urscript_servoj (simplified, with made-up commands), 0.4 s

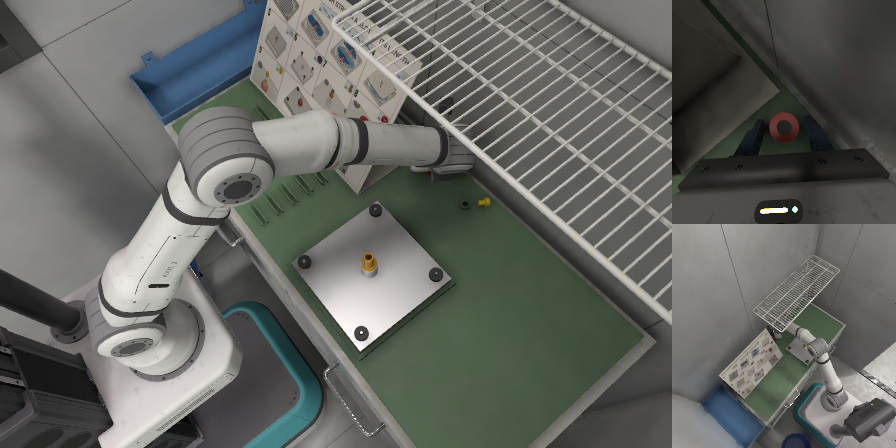R joints 15 37 88 35 50 90, 699 -65 29, 28 38 -88, 81 -58 0, 56. Torso joints 358. Base. Camera 262 -434 868, 21 41 -89, 80 -60 -9
servoj([0.2552, 0.6452, 1.5273, 0.6091, 0.8772, 1.5646])
rq_move(125)
set_torso([0.358])
set_base([0.000, 0.000, 0.0000])

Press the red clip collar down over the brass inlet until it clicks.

rq_move(232)
set_base([0.000, 0.000, 0.0001])
